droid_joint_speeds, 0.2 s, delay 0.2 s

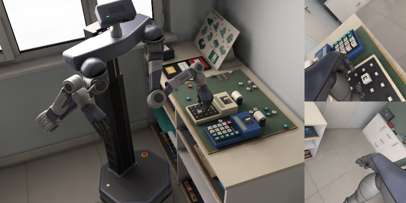R joints 104 69 -36 129 94 -108 15, 276 -366 319, 1 0 -100, 100 1 1, 96, tips 15 -12 123, 21 106 124, 4 106 125, -13 107 122, -28 104 102. L joints -42 47 103 118 -8 -107 -95, 379 269 71, 0 0 -100, -89 46 0, 19, tips 17 -23 107, 17 -70 108, 6 -44 66, -10 -42 58, -22 -40 52. Torso joints 591. Base. Camera 1314 -1035 1406, -56 55 -62, 73 68 -7

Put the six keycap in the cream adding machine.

[0.01, 0.00, 0.01, 0.00, 0.01, 0.00, -0.01, 0.00, 0.000, 0.000, 0.000, 0.000, 0.000, 0.000, 0.000, 0.000, 0.000, 0.000, 0.000, 0.000, 0.000, 0.000, 0.000, 0.92, 0.25, -0.75, -0.72, -0.22, -0.05, 0.06, 0.80, 0.000, 0.000, 0.000, 0.000, 0.000, 0.000, 0.000, 0.001, 0.010, 0.000, 0.000, 0.000, 0.002, 0.001, 0.011, -0.001, 0.000, 0.000, 0.00]
